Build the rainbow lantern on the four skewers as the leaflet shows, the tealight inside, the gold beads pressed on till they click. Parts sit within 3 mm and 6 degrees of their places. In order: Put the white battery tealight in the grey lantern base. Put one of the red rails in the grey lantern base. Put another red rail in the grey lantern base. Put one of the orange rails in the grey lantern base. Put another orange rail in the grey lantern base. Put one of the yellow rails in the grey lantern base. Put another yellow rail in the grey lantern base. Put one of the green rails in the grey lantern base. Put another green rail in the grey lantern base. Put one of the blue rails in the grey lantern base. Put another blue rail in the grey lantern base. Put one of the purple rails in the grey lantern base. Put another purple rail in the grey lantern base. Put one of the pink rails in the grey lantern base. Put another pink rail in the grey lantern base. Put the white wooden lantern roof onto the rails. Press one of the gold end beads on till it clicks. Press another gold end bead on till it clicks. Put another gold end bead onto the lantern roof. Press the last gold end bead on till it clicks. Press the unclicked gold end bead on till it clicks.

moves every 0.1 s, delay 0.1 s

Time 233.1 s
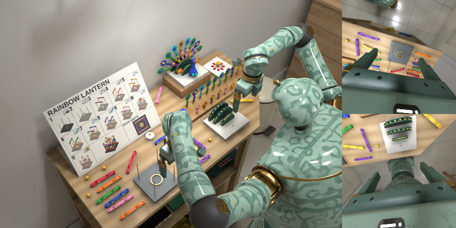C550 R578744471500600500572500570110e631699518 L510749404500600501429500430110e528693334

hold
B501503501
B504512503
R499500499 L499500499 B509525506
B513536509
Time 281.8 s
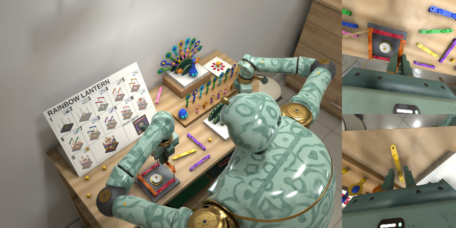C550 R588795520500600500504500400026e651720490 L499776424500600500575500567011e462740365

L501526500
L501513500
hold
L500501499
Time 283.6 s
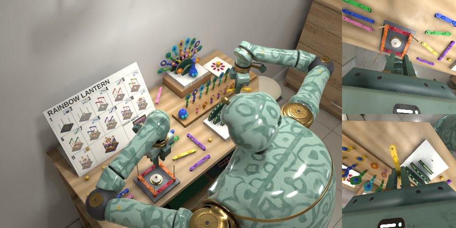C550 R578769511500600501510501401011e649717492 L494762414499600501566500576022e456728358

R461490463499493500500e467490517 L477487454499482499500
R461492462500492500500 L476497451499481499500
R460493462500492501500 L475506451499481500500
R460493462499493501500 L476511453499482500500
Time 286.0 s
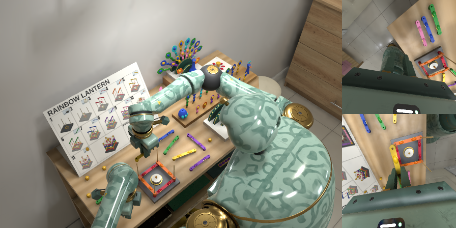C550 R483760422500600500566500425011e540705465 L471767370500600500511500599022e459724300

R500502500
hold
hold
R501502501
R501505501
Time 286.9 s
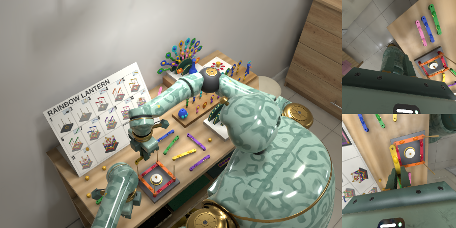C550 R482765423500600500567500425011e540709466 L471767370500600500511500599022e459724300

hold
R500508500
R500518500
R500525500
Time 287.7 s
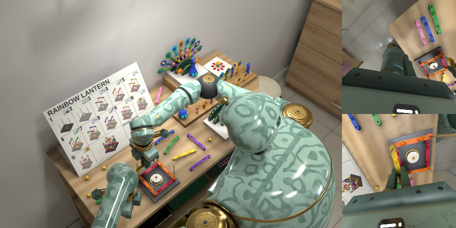C550 R482779423500600500567500425011e539717466 L471767370500600500511500599022e459724300

R501512500500500500511
hold
hold
hold
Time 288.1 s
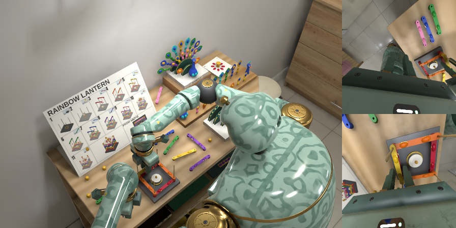C550 R482786423500600500567500425022e539722465 L471767370500600500511500599022e459724300

R500500500
R500500500
hold
hold
R501484500 L512494507500498500500
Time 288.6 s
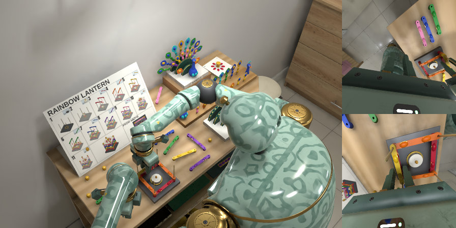C550 R482786423500600500567500425022e539722465 L471767370500600500511500599022e459724300

R501467500 L525488515500495500500
R502455504 L534483522500494500500
R505450509500499500500 L539482526500493500522e485489548
R508454520500498500500 L540483530500492500500
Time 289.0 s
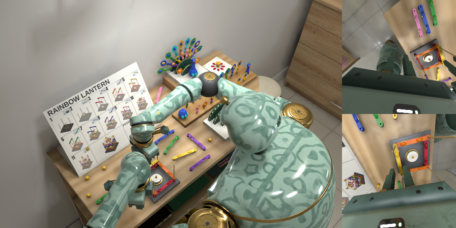C550 R483771424500600500567500425022e540714466 L482762377499600500504500600022e455721310

R512463531500497500500 L540486533500491499500
R516478542500495500500 L538491537500491499500
R517493549500494500500 L536496541501491499500
R518503551500494499500 L534499544501491499500
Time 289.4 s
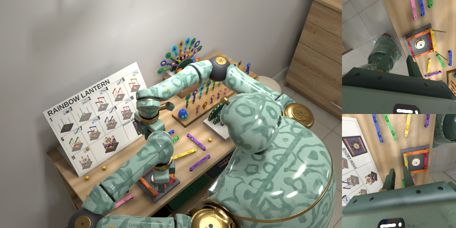C550 R489758439499600500571501430022e548704475 L499757392499600499491501600044e451714336

R519507551500494499500e530506529 L530500545501491500500e514495559
R519509551500494500500 L526500547501490500500e517498554
R519510551501495500500 L523503549501490499500
R519509551501495500500 L519512548501492499500
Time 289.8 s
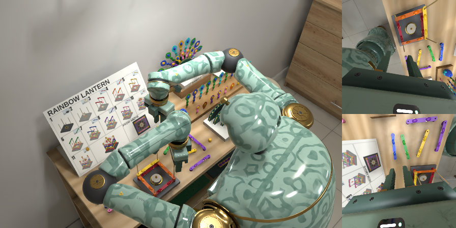C550 R497761462500600500577500437022e561705488 L512757413499600499476501597044e457710362

R518509550500494500500 L515521546501492499500
R518510551500494500500 L512527545501492499500
R518509549501495500500 L509529543501493500500e520527528
R515507539501496500500 L506529537502495500500
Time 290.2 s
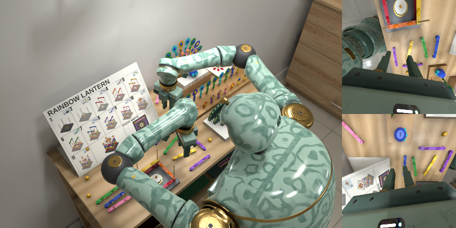C550 R505766484500600499582500443022e574707496 L518767433500600499465501594044e467715380

R511504527501497500500 L503527531502496500500
R506502514 L501523522501497500500
L501520513501498500500
L500513506
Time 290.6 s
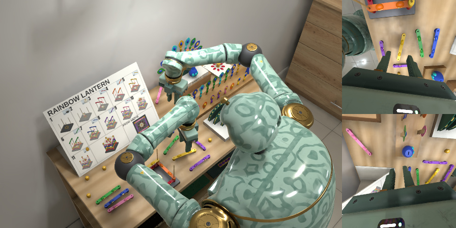C550 R509768495500600500585500447022e581708499 L519778444500600499460501591044e474725388

L499507501501499500500
hold
hold
hold
L498518500500499500482
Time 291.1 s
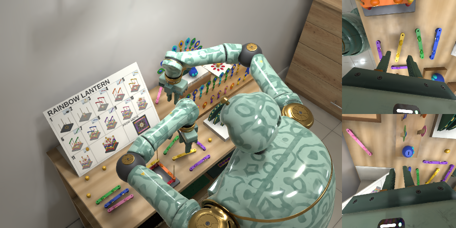C550 R509768494500600500584500446022e581708499 L519780445500600500459500591044e475728388

L496536500500498500500
L497535499
L499524499
L501514499
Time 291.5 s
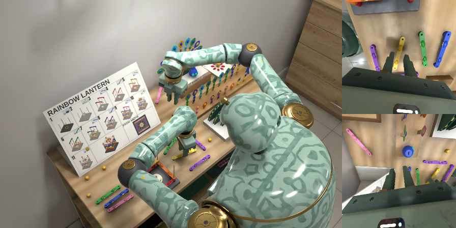C550 R509768494500600500584500446022e581708499 L518792445500600500457500590026e476736387

L501507500
hold
hold
L500499500500500500474
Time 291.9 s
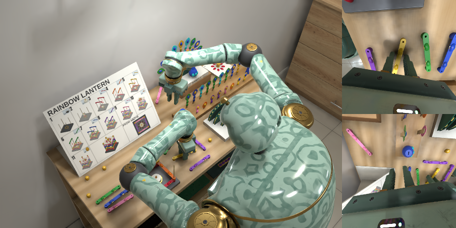C550 R509767494500600500584500446022e581708499 L518796445500600500457500590026e476739386

hold
hold
hold
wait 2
L500484498e497493499
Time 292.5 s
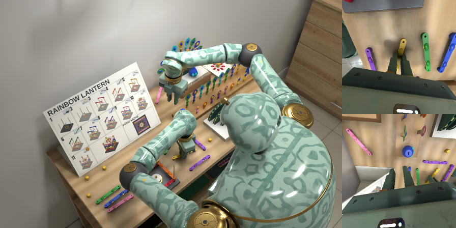C550 R509768494500600500584500446022e581708499 L518796445500600500457500590011e476739386

L499469495500499500500
L494460486500497500500
L489456477500496500500
L486456471500495500500
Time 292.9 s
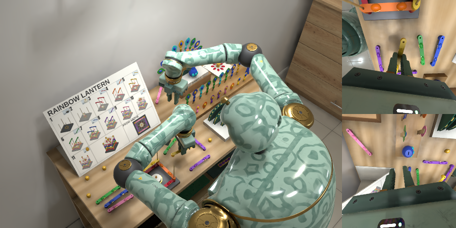C550 R509768494500600500584500446022e581708499 L516782441500600501454499589011e473731385

L486457469499494500500
L485457468499493500500
L484460467499493500500
L482468462499493499500e483475464
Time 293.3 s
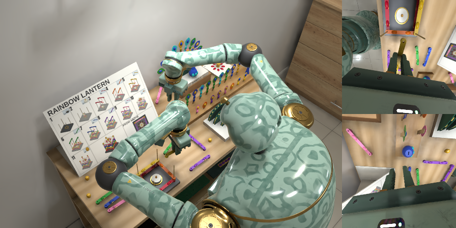C550 R509768494500600500584500446022e581708499 L510764428500600501446499584011e463715375

L481478458499492499500e484483460
L481489459499492500500e486490460
L483499463498492500500
L487508473499494500500
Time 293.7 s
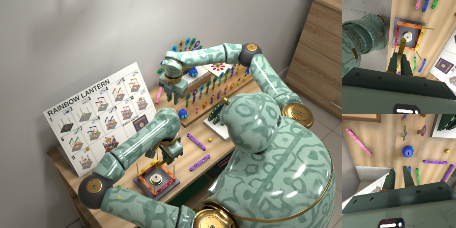C550 R509768494500600500584500446022e581708499 L502756411500600501437499578011e456707357

L492513483499497500500
L497511492
L500506498
hold
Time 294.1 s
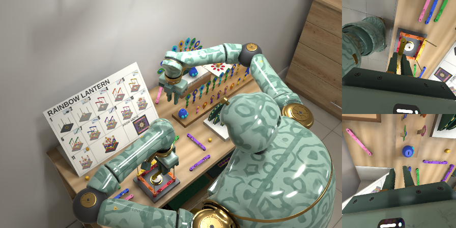C550 R509768494500600500584500446022e581708499 L498760405500600500434500575011e453709348

hold
hold
L500502499500499500500
L500505498
L500509499
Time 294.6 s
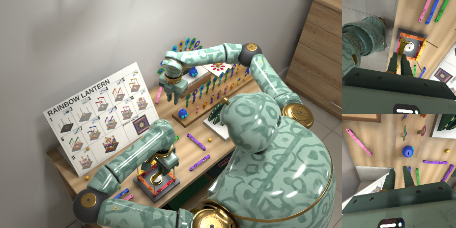C550 R509767494500600500584500446022e581708499 L498761405500600500433500574011e453710348

L500510499
L500507500
hold
hold
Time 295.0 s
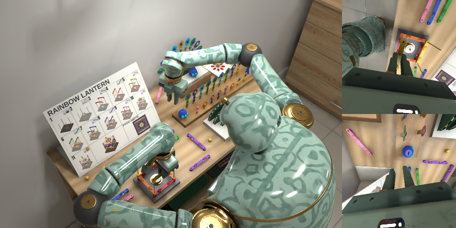C550 R509768494500600500584500446022e581708499 L498765405500600500433500574011e453713348

hold
L501508499
L501517499
L501525499
L501530499
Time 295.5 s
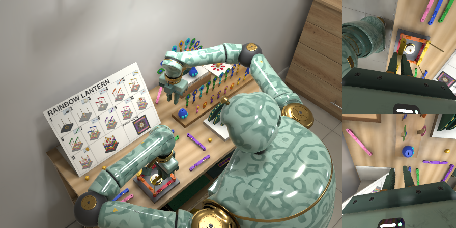C550 R509768494500600500584500446022e581708499 L498769405500600500433500574011e453716348

L501531500e501529498
L501530500
L500522499
L500512499501500500511
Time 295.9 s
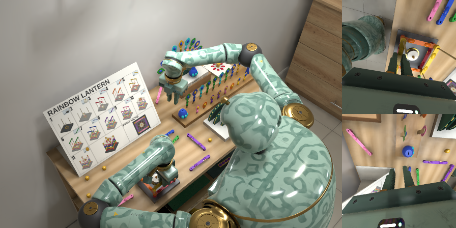C550 R509767494500600500584500446022e581708499 L498782405500600500433500574011e453727348

L501505500
L501501500
hold
hold
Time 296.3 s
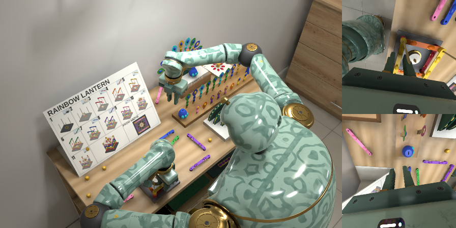C550 R509768494500600500584500446022e581708499 L498786405500600500433500574022e454730347

hold
R499502488 L500486499
R499506474500499500522 L500471499
R499509463 L499459499
R499510456 L496453499499500500522
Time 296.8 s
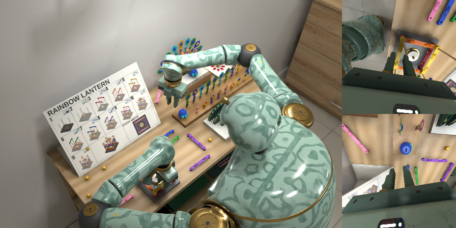C550 R509769489500600500585500447030e580708499 L498780405500600501433500574022e453725348

R499511454 L489454499
R499511456 L481460498
R499511461 L469474496e498491480
R499511467 L459489495e497504476
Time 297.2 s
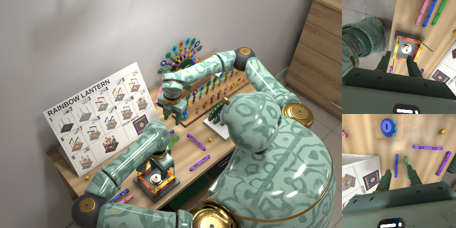C550 R508774470500600501585501447044e574711497 L493760404500600500433500574044e452710344

R499512477 L453503495
R500513486 L453512495
R501510494 L455520495500501501500
R500505498 L456524495
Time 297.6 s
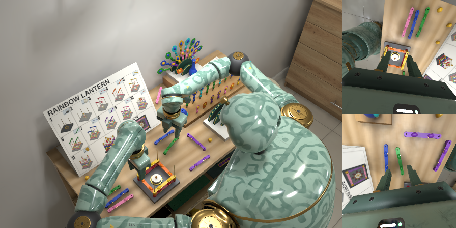C550 R508779459500600501585500447044e569715495 L474760402501600500433501574044e451714334

R500502499 L456525495
L457525495
L463524496
L470521497
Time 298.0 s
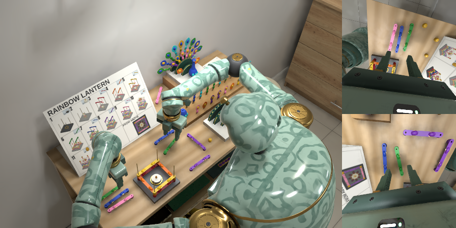C550 R507781459500600500585500447044e569716494 L454770400501600500434501575044e451723328

L479520498
L488518499
L495512500
L499506500
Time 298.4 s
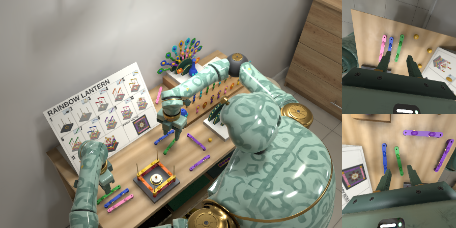C550 R507781459500600500585500447044e569716494 L444779399501600500434501575044e452728327

hold
hold
hold
R500518498500502500482
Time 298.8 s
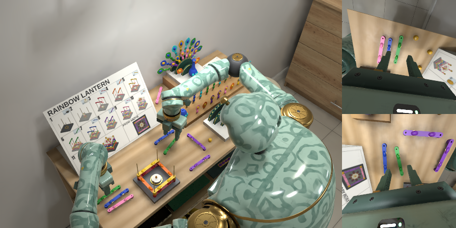C550 R507781459500600500585500447044e569716494 L444781399500600500434500575044e452729327

R499535497500503500500
R499534498
R501525499500501500500
R501515499
